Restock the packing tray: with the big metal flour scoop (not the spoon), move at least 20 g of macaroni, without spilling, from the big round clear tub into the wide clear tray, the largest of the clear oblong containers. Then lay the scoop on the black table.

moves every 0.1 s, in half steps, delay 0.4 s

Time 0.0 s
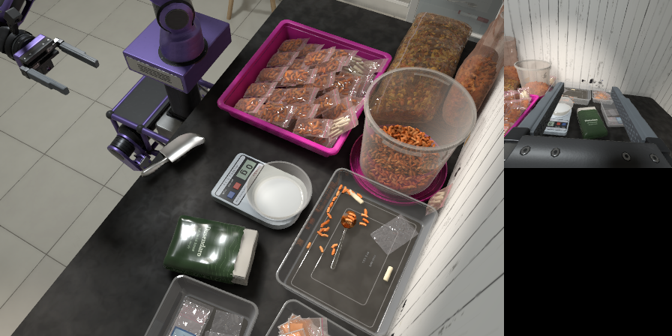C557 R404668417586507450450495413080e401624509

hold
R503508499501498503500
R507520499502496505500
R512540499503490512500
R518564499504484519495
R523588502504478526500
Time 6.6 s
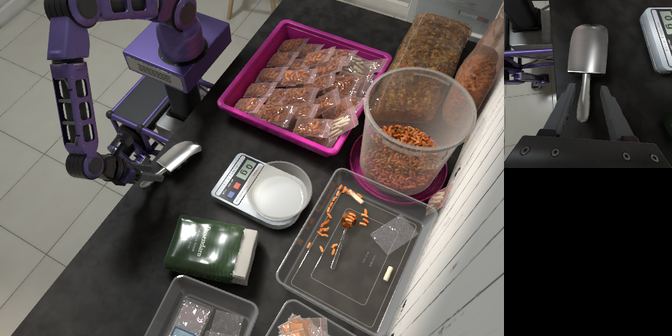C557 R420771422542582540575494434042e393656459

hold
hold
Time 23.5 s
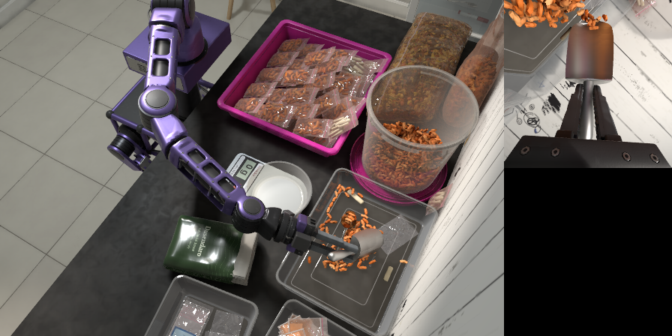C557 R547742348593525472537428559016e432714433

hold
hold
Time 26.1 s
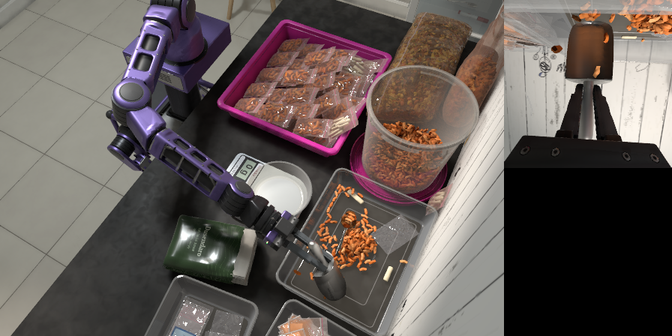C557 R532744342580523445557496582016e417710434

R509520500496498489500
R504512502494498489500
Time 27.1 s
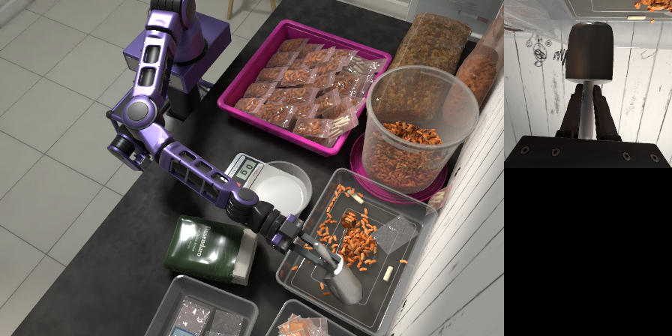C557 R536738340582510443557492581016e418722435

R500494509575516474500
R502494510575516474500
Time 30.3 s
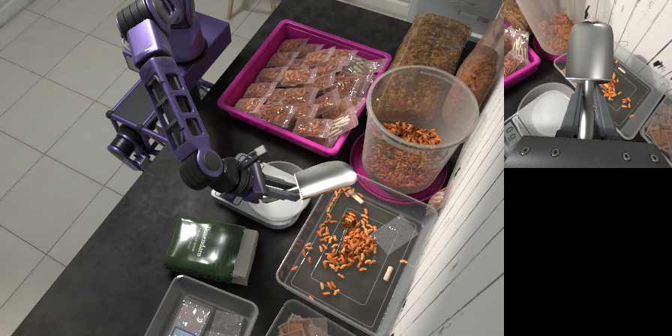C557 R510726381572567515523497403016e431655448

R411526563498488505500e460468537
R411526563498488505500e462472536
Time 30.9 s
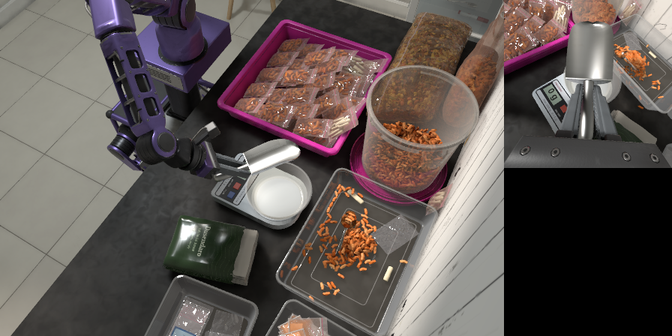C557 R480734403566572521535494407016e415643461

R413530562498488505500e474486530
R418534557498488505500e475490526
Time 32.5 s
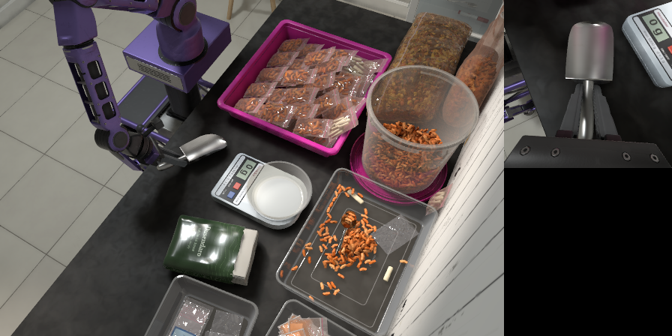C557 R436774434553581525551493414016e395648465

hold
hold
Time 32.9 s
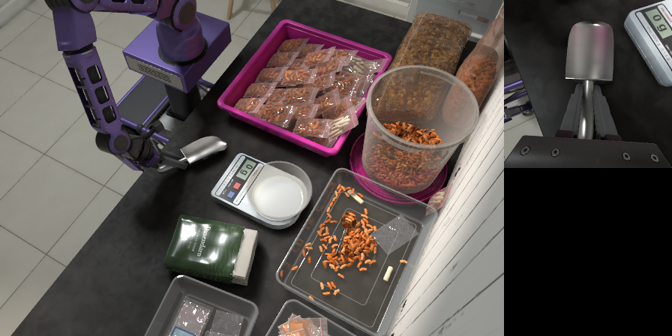C557 R436776434553581525551493414016e394649464

hold
hold
hold
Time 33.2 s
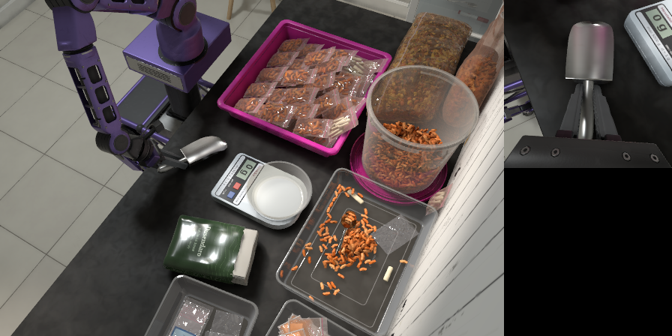C557 R436776434553581525551493414021e394649464

hold
R498494499
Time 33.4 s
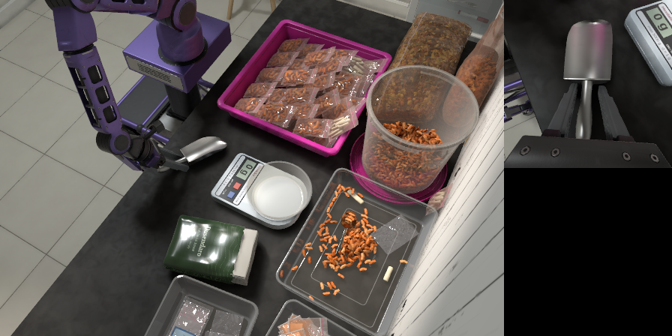C557 R436776434553581525551493414042e394649464

R493484497
R484466493500500500504
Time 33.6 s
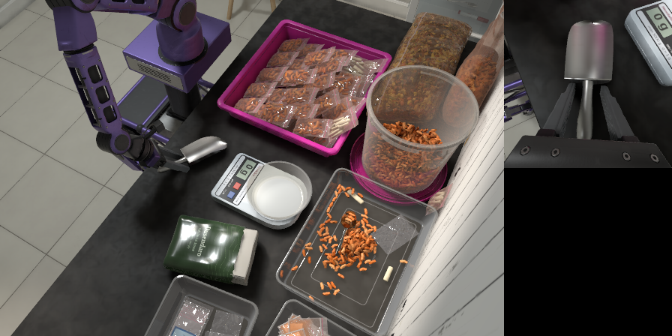C557 R436776434552582524551493414042e394649464

R473446486
R466426483500500500518
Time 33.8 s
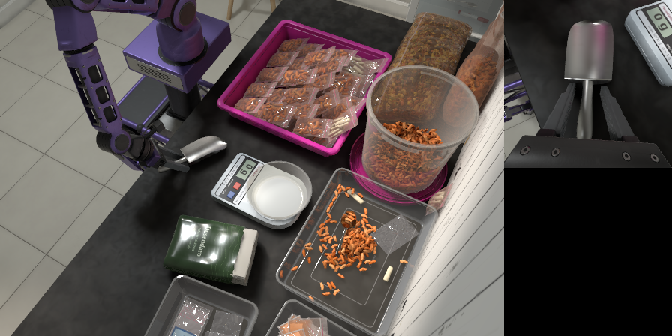C557 R436776434552582525551493414042e395649465

R462410483
R463408484501500498519
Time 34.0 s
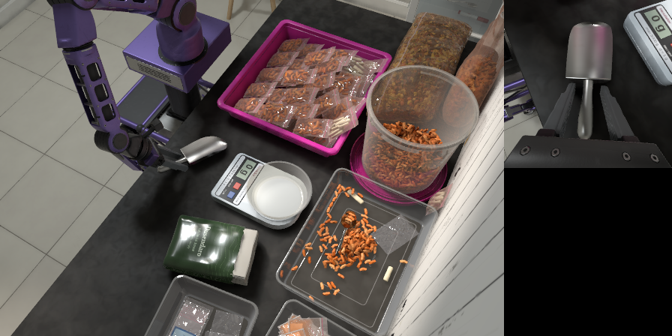C557 R434772433552582524551493414046e395647466

R467418485e506472536
R476436489e503480528
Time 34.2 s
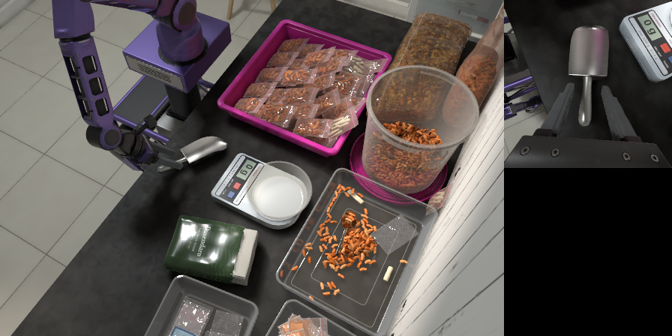C557 R431764431552582524551493414061e396643470

R485458493
R492478494
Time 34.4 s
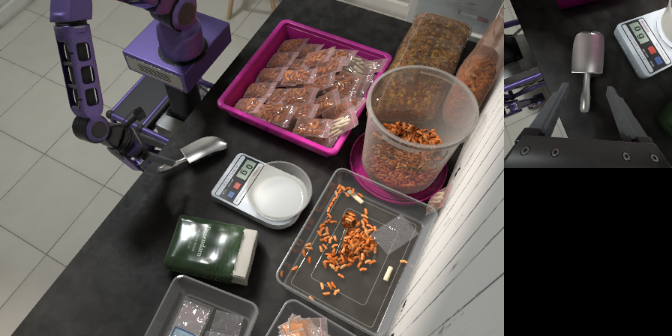C557 R426754430552582524551493414078e398638475

R495492498
hold
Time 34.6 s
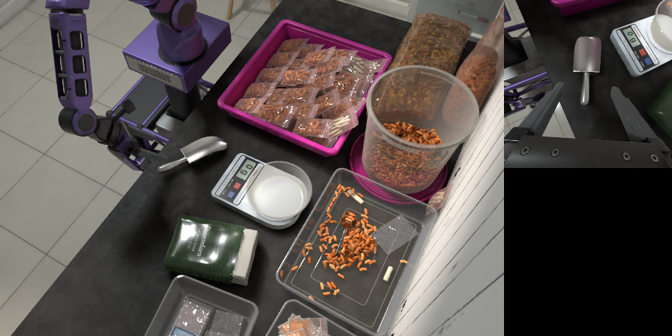C557 R423746428553582524550493414080e399636478

R500500500
hold
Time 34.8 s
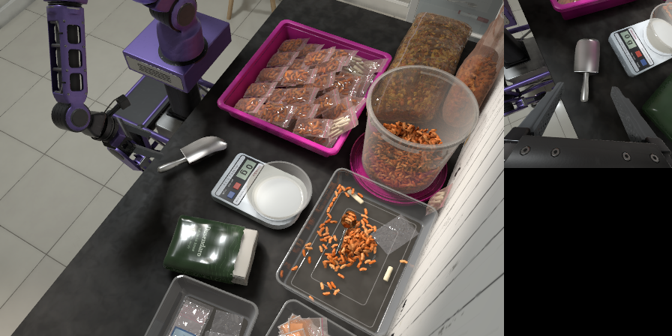C557 R422744428553581524551493414080e399635479

hold
hold
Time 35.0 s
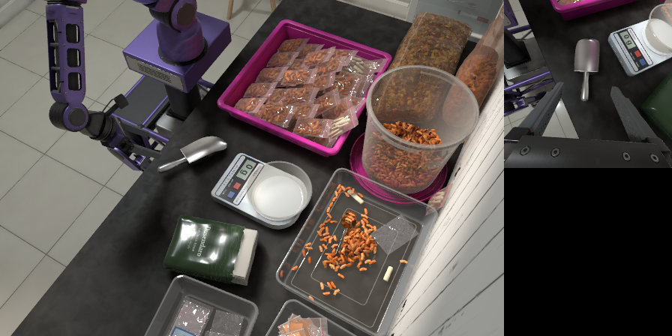C557 R422743428553581525551493414080e399635479

hold
hold
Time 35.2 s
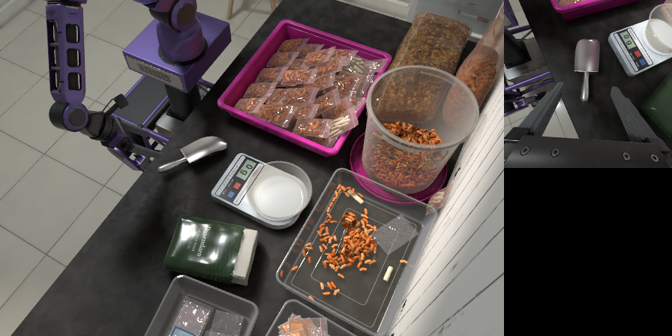C557 R422743428553581525551493414080e399635479

hold
hold
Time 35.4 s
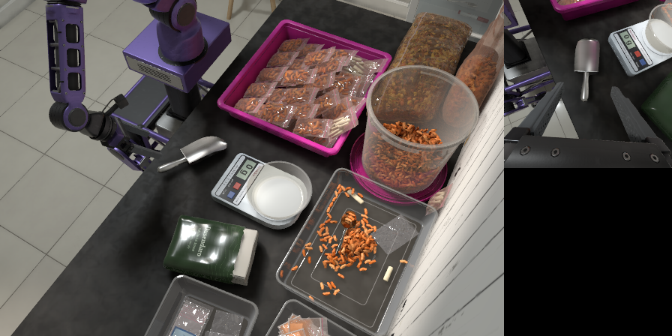C557 R422743428553581525551493414080e399635479

hold
hold
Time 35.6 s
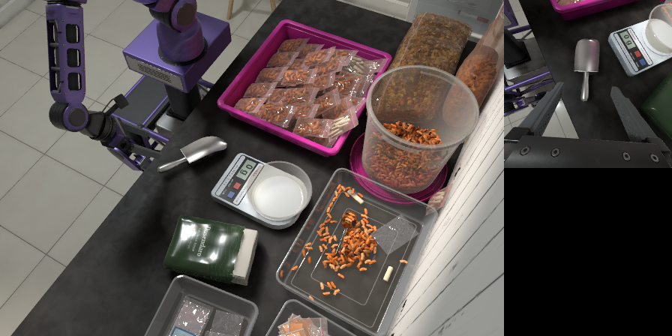C557 R422743428553581525551493414080e399635479

done
